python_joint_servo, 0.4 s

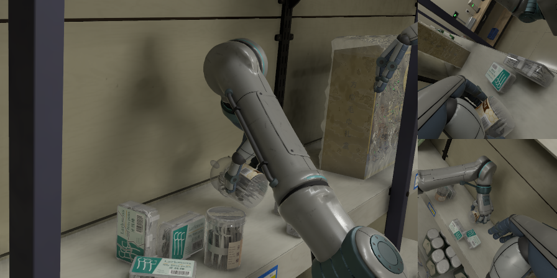R joints 170 21 87 56 50 164 143, 288 -83 234, 0 0 -100, 99 17 0, 93, tips 15 -10 122, 21 103 119, 4 105 123, -13 105 119, -28 101 98. L joints 129 10 96 38 89 129 66, 523 -2 59, 27 -2 -96, 36 93 8, 55, tips 16 -9 123, 21 -79 123, 4 -80 123, -13 -83 119, -27 -74 108. Torso joints 832. Camera 192 964 377, 38 -90 -24, -91 -40 7
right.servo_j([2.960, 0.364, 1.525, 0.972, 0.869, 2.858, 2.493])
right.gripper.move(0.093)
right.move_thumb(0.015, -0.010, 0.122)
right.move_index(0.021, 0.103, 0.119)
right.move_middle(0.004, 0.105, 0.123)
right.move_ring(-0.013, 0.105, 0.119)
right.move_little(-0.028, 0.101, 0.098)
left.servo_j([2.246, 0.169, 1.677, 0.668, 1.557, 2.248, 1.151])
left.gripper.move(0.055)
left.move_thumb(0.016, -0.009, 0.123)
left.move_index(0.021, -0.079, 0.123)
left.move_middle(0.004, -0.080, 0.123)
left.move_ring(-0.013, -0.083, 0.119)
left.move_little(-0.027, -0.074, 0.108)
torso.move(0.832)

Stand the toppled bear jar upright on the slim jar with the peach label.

left.servo_j([2.290, 0.380, 1.740, 1.024, 1.493, 2.001, 1.428])
left.gripper.move(0.040)
left.move_thumb(0.015, -0.028, 0.120)
left.move_index(0.020, -0.064, 0.122)
left.move_middle(0.004, -0.072, 0.121)
left.move_ring(-0.013, -0.081, 0.119)
